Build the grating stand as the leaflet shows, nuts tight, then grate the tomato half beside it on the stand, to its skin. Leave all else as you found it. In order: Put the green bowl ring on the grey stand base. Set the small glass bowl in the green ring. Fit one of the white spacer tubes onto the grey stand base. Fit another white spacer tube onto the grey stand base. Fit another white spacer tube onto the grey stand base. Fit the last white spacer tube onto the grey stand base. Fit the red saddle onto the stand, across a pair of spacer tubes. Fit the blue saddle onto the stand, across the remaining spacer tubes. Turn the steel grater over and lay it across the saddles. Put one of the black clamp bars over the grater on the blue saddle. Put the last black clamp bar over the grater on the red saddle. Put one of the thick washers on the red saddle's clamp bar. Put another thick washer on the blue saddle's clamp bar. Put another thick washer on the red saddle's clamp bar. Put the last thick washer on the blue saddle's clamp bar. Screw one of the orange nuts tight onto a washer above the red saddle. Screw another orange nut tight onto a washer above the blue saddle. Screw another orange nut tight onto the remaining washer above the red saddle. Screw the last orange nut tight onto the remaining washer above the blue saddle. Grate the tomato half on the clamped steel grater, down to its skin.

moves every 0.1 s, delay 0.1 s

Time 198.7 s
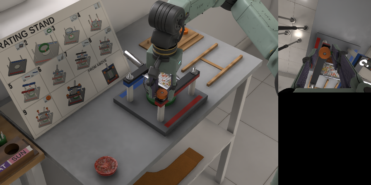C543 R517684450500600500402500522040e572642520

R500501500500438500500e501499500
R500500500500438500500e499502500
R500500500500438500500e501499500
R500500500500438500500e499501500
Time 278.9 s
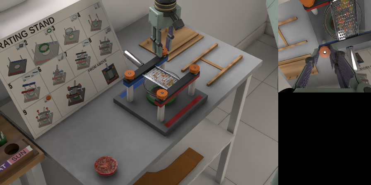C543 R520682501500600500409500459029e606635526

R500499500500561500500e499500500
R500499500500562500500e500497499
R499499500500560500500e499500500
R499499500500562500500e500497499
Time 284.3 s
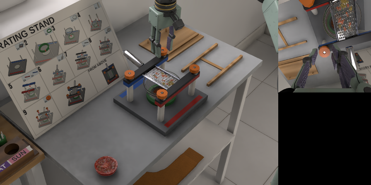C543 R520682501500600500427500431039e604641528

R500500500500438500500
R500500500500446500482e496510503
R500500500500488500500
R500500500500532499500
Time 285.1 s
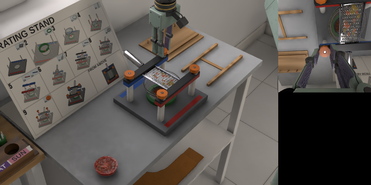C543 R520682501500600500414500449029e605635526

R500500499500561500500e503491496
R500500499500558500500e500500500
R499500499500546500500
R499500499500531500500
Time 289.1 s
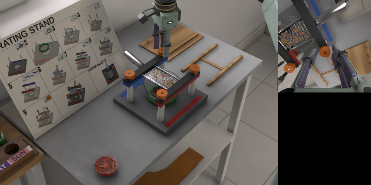C543 R520682501500600500446500584040e603642528

R500501500500439500500e499501500
R500500500500438500500e501496499
R500500500500439500500e499501500
R500499500500438500500e501497499
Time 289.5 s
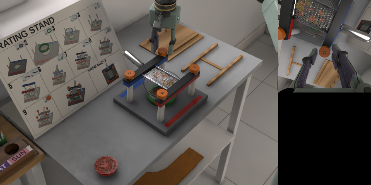C543 R520683501500600500403500523040e603642528

R500500500500439500500e499501500
R500500500500440500500e500497499
R500501500500439500500e499503501
R500500500500439500500e500498499
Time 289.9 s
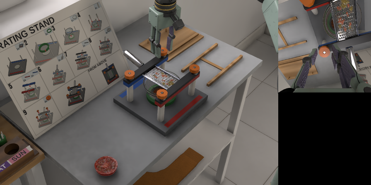C543 R520682501500600500428500430040e604642528

R500500500500439500500e499501500
R500499500500447500481
R500500500500488500500
R500501500500533500500
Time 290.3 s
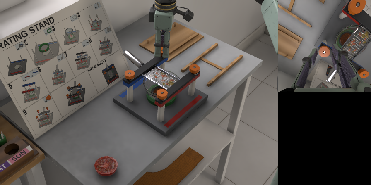C543 R520682501500600500482500402036e603643529

R501500500500557500500
R500500500500562500500
R500500500500562500500
R500500500500562500500e503486495
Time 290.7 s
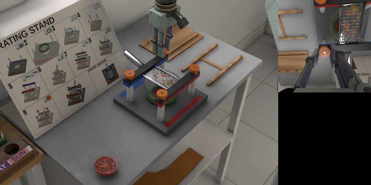C543 R520683501500600500414500449029e606635526

R500500500500561500500e501493497
R500500500500560500500e499500500
R500500500500561500500e499503501
R500500500500562500500e499501500
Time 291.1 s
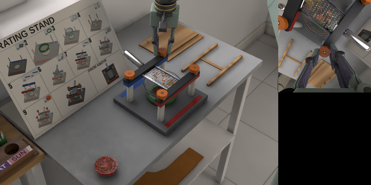C543 R520683501500600500406500534029e606634525

R500499500500561500500e500498499
R500500500500560500500e500497499
R500500500500561500500e500502501
R500500500500562500500e500500500
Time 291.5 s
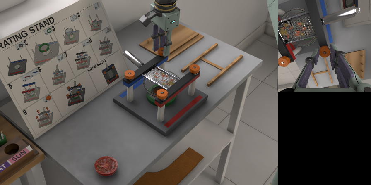C543 R520683501500600500456500590029e606633525

R500500500500561500500e500502501
R500500500500562500500e501497499
R500500500500562500500e500500500
R500500500500560500500e501500500
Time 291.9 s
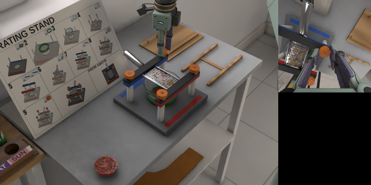C543 R520683501500600500552500585029e606633525

R500500500500560500500e501502501
R500500499500562500500e500503501
R500500499500563500500e501499500
R500500499500562500500e501499500
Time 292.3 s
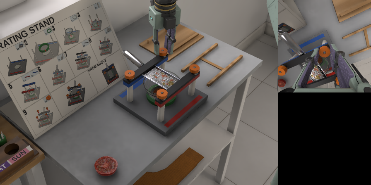C543 R520683501500600500596500527030e606634525

R500500501500564500500e501497499
R501500500500558500500
R500500499500538500500
R499500498500516500500
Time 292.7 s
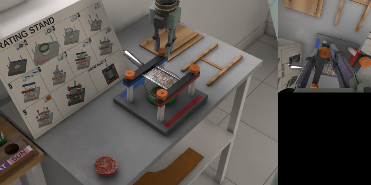C543 R520683501500600500584500445030e607630524

hold
hold
R500500499499501500512
hold
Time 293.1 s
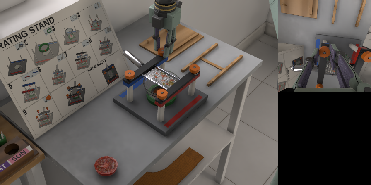C543 R520683501500600500582500442031e607630524

R500500500500501500500
hold
R500498500
R500492500
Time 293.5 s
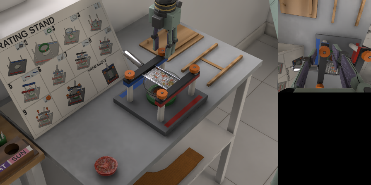C543 R520683501500600500581500441042e607630524

R499485498500499500503e498498499
R496484489503495498500e485504501
R493487478506490496508e473501498
R489493466510485494500e463491491
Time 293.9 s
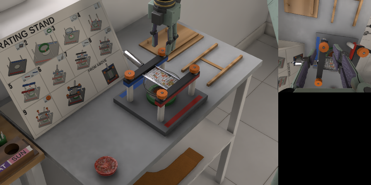C543 R518677496502600504585500447048e601630523

R486497458513480494509
R483499450515477494500
R482500447516476494509e442493476
R482500446517475496500e440497472
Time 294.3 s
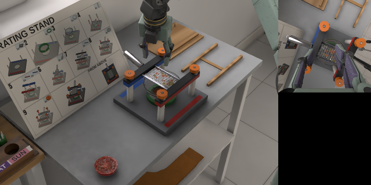C543 R513676479506597523596500472058e587624517

R482500447517476498509e447491466
R482499447517476500500
R481499446517475501509e456488455
R480502446517475502500e453502457
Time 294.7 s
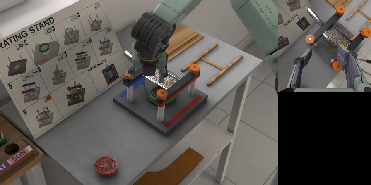C543 R504676454494586551599500512073e559619498

R481506447516476504505e456506457
R481511446515476506500e463503454
R481514448515476507500e470500452
R482519449514477507500
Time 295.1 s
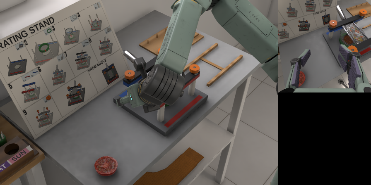C543 R496680431468571563589500546078e543621478

R482523451512478508500
R482526452511478509500
R483526453510478510500
R485527458508481510500
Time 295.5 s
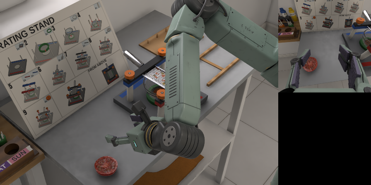C543 R490688413444556561573499568078e535623463

R488528467506485508500
R493527482503491505500
R497525493501496502500
R499516499
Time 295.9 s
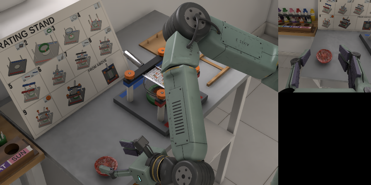C543 R486700401428545553560500580078e529631449

hold
R500500501
hold
hold
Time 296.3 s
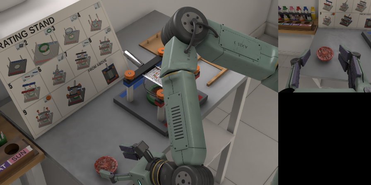C543 R486702401428545553559500580078e528632449

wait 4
R500501500
hold
hold
hold
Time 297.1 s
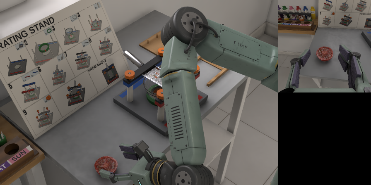C543 R486702401428545553560500580078e528632449

R497505503
R493511506
R490516508
R488518509
R489517508
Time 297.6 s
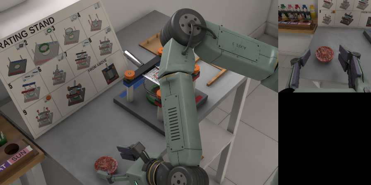C543 R483706403428545553560500580078e527634450

R491513507
R495507504
R498502501
R500500500
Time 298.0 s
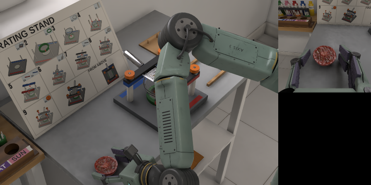C543 R480712406428545553560500580078e526637451

R500500500500500500480
hold
hold
hold
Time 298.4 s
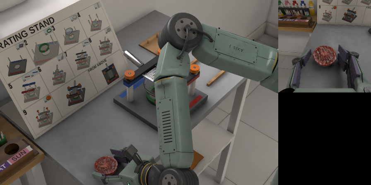C543 R480712406428545553560500580066e526637451

hold
hold
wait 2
R500493500
R500486500500499499500
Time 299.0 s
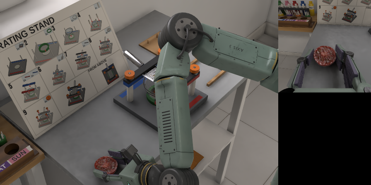C543 R480711406428545553560500580058e527637451

R499485501503497495500
R499490501506494491500
R499495500511491488500
R499499501515489486500e502497501
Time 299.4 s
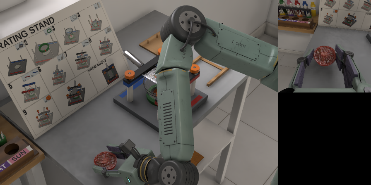C543 R479706406429548551554490584058e529632453

R498500501520486484500e500501503
R497500501523484482500e500501503
R497498501526481480500e500502504
R497497502529478477500
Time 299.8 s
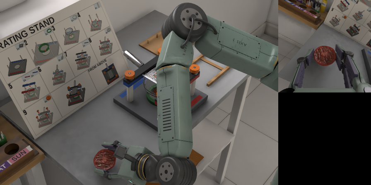C543 R479706407430550552534459585058e529632454

R497497502531476475500e501499506
R497496502532476474500e501499506
R497498502532475473500e500504508
R497498503532474473500e500505509
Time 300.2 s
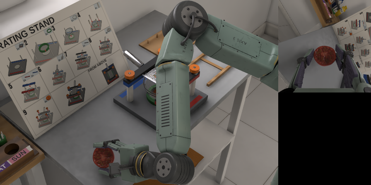C543 R477705408431552551481419556058e529632457

R498500503531474473500e500503508
R498501503532473473500e500502507
R498503503532472473500e501501506
R498504503531472473500e500504507
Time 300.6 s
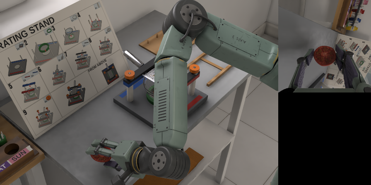C543 R476705409433555550442419510058e529633459

R499504503528473475500e501502507
R499505503526475477500e500505509
R499505503525476479500e499507507
R498504503522479481500e500502502
